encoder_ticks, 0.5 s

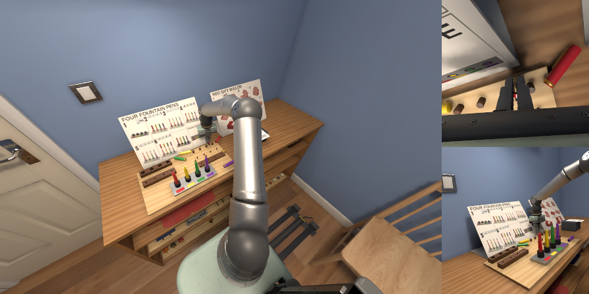R joints 39 55 35 77 -34 59 17, 632 -195 37, -1 0 -100, -25 -97 0, 5. Torso joints 477. Base. Camera 1 106 690, 59 -37 -72, -53 -85 0
2490,2670,2452,2929,1663,2718,2244,5,477,0,0,2048

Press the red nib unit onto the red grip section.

2413,2542,2412,3129,1724,2619,2564,7,477,0,0,2048
